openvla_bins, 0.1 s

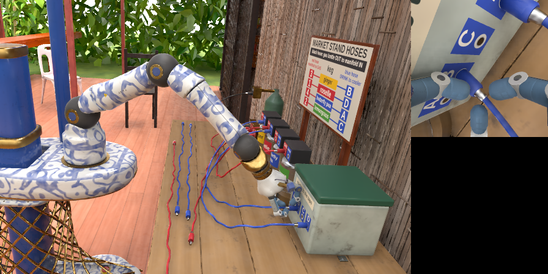R 256 220 966, 56 76 33, -83 54 16, 22, tips 0 -19 132, 16 10 132, -17 9 132. Base. Camera 606, 7 -93 -36

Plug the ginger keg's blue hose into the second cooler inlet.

127 128 128 128 128 128 63 128 128 128 128 127 128 128 128 128 128 128 128
